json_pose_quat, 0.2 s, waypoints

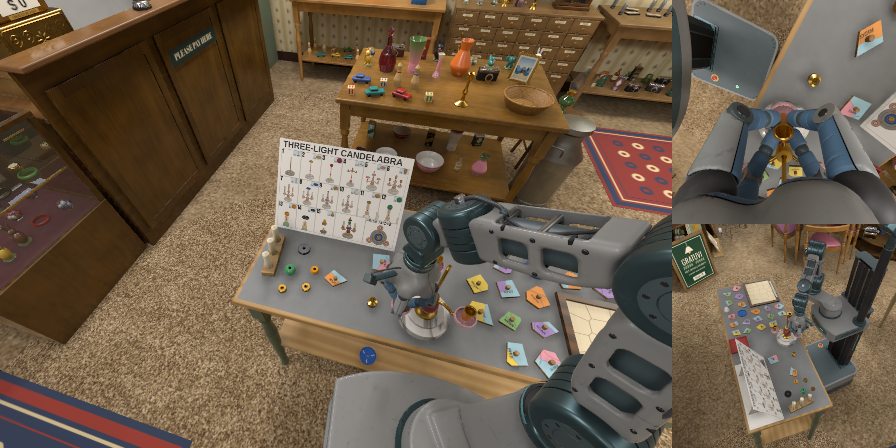R 339 59 158, 0 0 -100, 93 -37 0, 19, tips 0 -19 156, 18 0 157, 0 19 156, -20 0 157. Base. Head 8 50. Camera 16 174 789, 64 9 -77, 14 -99 0
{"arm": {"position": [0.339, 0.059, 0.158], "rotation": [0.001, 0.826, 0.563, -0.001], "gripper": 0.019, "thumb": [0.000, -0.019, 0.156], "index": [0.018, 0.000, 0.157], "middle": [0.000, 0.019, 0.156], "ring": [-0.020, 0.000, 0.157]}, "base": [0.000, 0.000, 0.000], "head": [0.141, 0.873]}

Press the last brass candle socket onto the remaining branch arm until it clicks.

{"arm": {"position": [0.338, 0.059, 0.145], "rotation": [0.001, 0.827, 0.563, 0.000], "gripper": 0.004, "thumb": [0.000, 0.000, 0.146], "index": [-0.014, 0.002, 0.136], "middle": [0.000, -0.010, 0.138], "ring": [0.013, 0.002, 0.135]}, "head": [0.139, 0.873]}
